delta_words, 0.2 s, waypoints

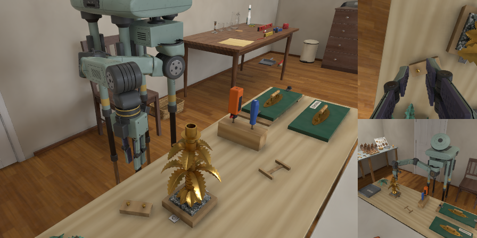R -133 453 590, 1 100 1, 89 0 -46, 26. Base. Camera 1367, 0 48 88, 100 1 0

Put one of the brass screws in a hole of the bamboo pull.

R left 17 down 35 near 35 tipaway 0 close 3
